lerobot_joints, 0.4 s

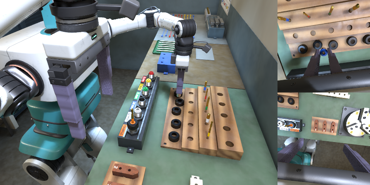R joints 140 57 -94 112 -48 114 -117, 307 -256 328, 0 0 -100, 0 -100 0, 128. L joints 96 42 -87 101 -85 96 -119, 465 186 112, 1 0 -100, 3 -100 0, 24. Torso joints 338. Base. Camera 479 -535 581, -22 79 -57, 97 25 -2
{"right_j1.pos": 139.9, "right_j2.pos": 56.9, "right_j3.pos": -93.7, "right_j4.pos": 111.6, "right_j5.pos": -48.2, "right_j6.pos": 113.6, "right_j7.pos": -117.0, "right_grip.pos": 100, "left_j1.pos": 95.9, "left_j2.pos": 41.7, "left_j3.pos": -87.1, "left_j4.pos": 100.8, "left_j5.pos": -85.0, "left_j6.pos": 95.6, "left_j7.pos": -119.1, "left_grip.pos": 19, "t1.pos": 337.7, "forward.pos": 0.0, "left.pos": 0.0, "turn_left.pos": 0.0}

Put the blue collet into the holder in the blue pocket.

{"right_j1.pos": 139.7, "right_j2.pos": 57.1, "right_j3.pos": -93.7, "right_j4.pos": 112.0, "right_j5.pos": -48.4, "right_j6.pos": 113.3, "right_j7.pos": -117.0, "right_grip.pos": 100, "left_j1.pos": 98.9, "left_j2.pos": 39.2, "left_j3.pos": -85.2, "left_j4.pos": 114.8, "left_j5.pos": -79.4, "left_j6.pos": 96.4, "left_j7.pos": -102.0, "left_grip.pos": 13, "t1.pos": 339.7, "forward.pos": 0.0, "left.pos": 0.0, "turn_left.pos": 0.0}
